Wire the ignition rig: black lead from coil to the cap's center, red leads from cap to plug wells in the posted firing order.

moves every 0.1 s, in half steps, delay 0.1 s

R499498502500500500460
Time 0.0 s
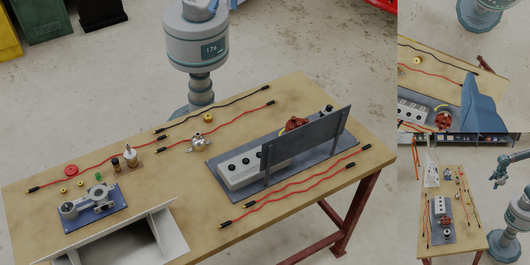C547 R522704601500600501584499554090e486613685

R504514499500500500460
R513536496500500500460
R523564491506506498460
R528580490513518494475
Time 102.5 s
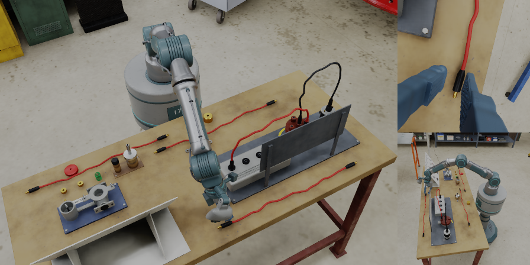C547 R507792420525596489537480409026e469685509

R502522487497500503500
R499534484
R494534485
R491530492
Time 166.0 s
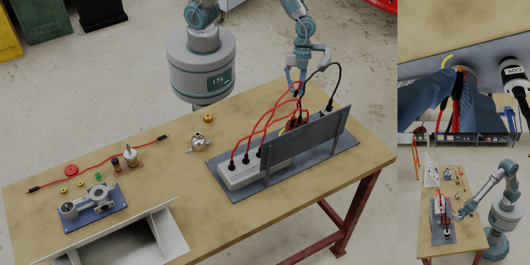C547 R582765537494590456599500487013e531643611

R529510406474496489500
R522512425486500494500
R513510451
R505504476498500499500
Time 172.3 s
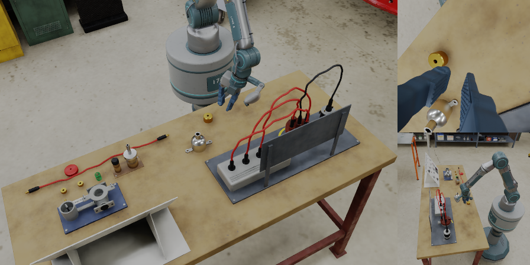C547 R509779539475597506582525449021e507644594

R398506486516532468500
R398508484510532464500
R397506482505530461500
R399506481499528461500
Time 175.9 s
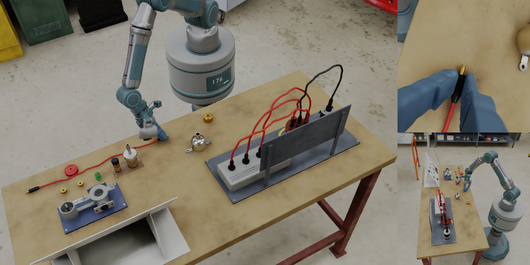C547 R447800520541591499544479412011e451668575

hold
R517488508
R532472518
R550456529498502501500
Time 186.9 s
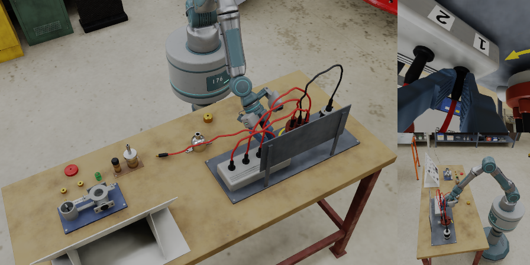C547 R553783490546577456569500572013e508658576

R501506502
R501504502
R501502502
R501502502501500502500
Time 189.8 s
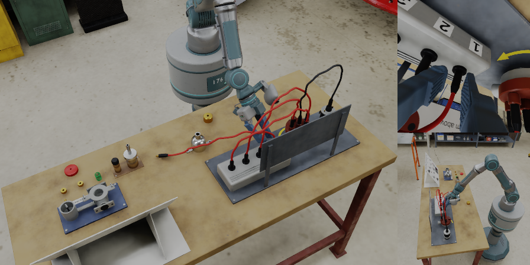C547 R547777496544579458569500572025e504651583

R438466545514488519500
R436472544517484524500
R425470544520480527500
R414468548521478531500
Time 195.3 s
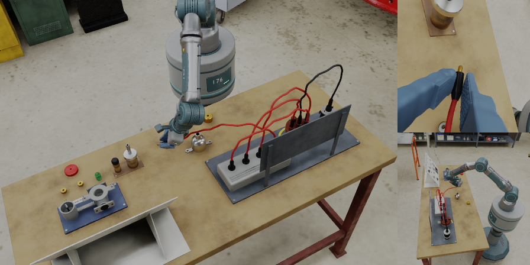C547 R450782502454584529507471595013e484674561

R575444558485518454500
R584462561485522448500
R590476566485524448500
R593484569486526450500
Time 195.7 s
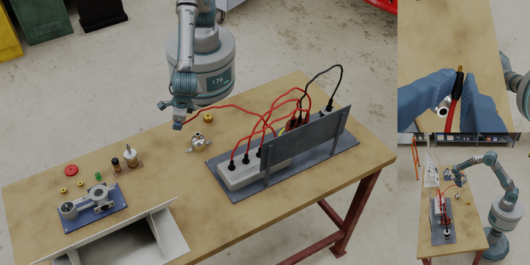C547 R466771513486597522512480597013e483656576

R595490570488528451500
R597492568489530453500
R598494566490532457500
R601496562491532461500
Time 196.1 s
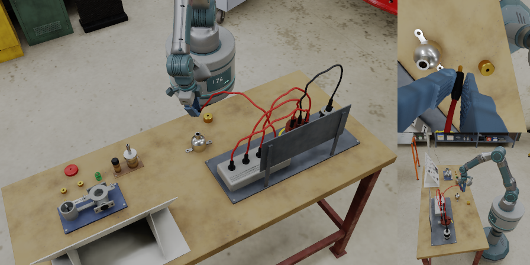C547 R485769527521597511526483595013e482645590

R605496553490528465500
R606492544489526470500
R609490533488524474500
R612490522487522477500
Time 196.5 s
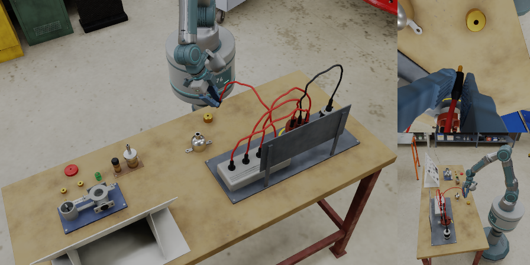C547 R507768537543590497541483589013e485639601

R615488509486520481500
R614486498485518484500
R613484488486516487500
R611484481486516487500
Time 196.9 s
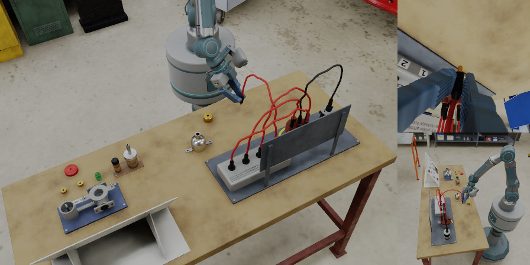C547 R530766538551584482552487584013e492636607

R611484472487516489500
R610484469487516491500
R609486467488514493500
R609490467490510493500
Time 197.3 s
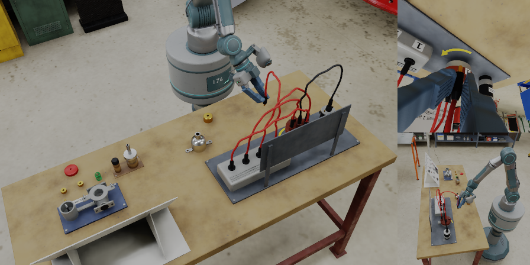C547 R552763531552579469561491579013e500636608

R606500463492504494500
R600510463494500495500
R578518467497498497500
R551520475
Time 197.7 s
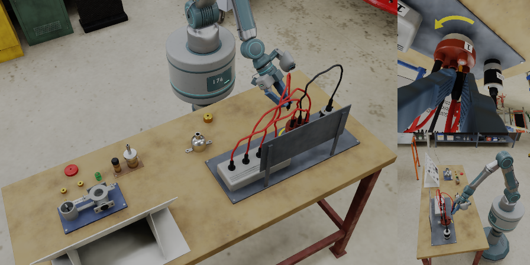C547 R573765524553576464563493578013e510640602

R523512487
hold
hold
hold
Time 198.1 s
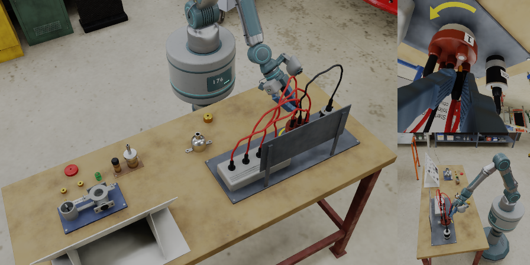C547 R577767521554576464562493578013e514643598

hold
hold
R500500500
hold
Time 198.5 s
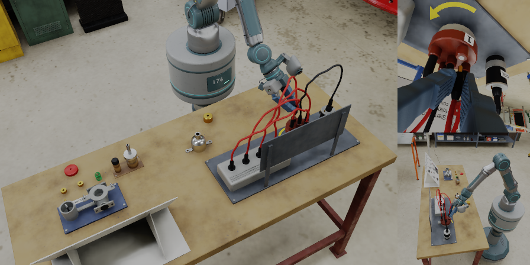C547 R577767521554576464562493578013e514643598

hold
hold
R495504504498498499500
R493512504
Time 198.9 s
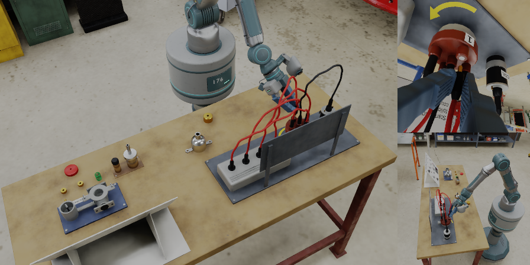C547 R577767521554576464562493578013e515644598

R495514504499500498500
R499512502
R499514502
R499514502
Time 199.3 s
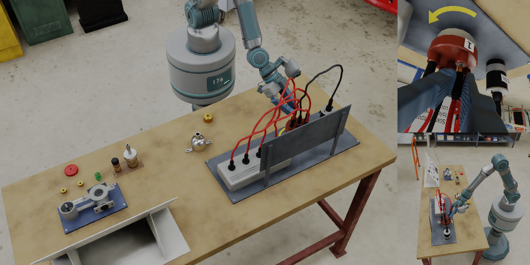C547 R577771521555575464562493578013e515645596

R499510502
hold
hold
hold
R498510501
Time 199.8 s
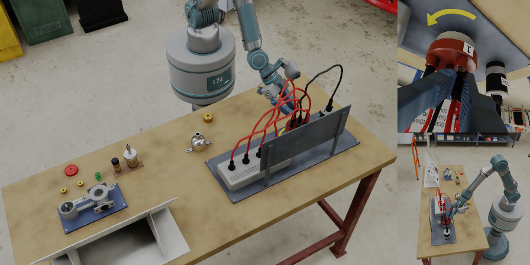C547 R577772521555575464562493578013e516646595

R498522501
R500528500
R500532500
R502528499
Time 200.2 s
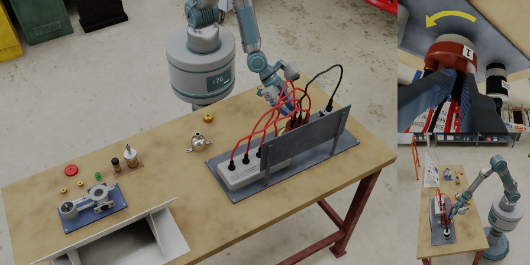C547 R577774521556574463562493578013e516647593

R502526499
R500516500
R498506501
R498504501
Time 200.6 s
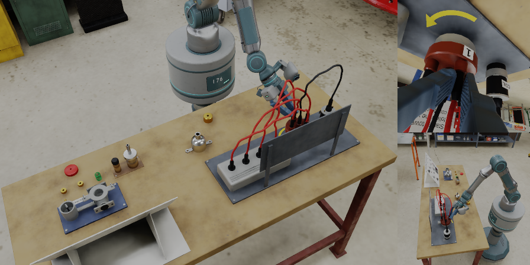C547 R577774521556574463562493578013e517647593

hold
hold
R500498500
R500494500
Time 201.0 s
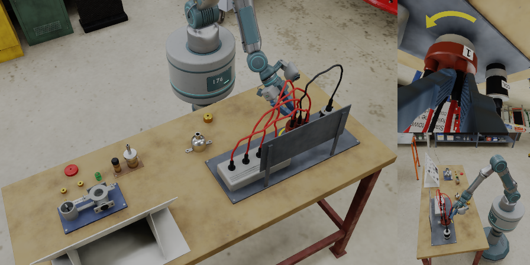C547 R577774521555575463562493578013e516647593

hold
hold
R501494502498500501512
R501496504
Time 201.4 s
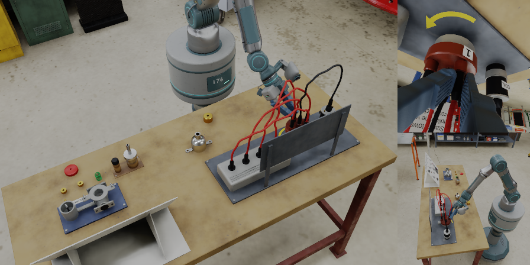C547 R577774521555575464562493578013e516647593

hold
hold
hold
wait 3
R481484514
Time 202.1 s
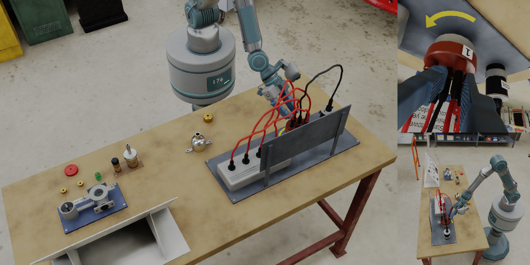C547 R577774521555575463562493578025e516647594

R462468528
R443454541
R431454549
R425466557
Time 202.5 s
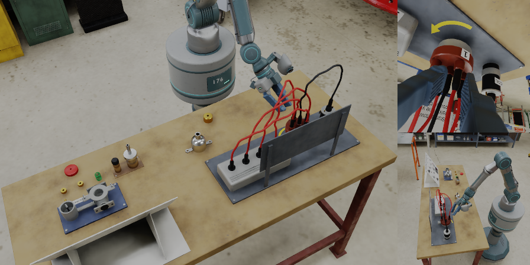C547 R568767527555575463562493578025e511642600

R425478559
R440488551
R456494536
R479498521
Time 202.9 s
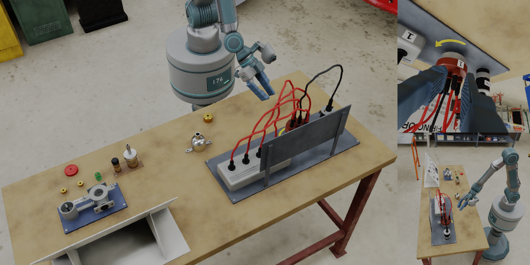C547 R554763538555575463562493578025e502635611

R492500509
hold
hold
hold
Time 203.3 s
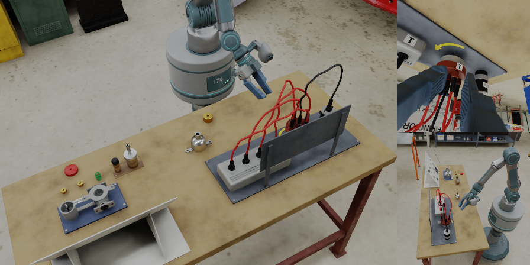C547 R553763540555575463562493578025e501634613

hold
R501498502
hold
hold
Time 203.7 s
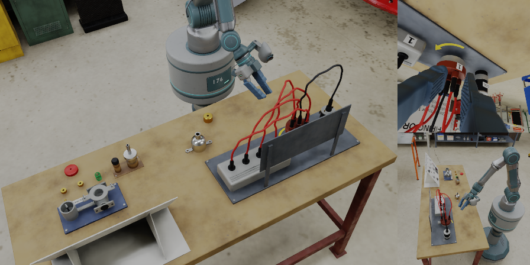C547 R553763540555575463562493578025e501634613

hold
hold
hold
hold
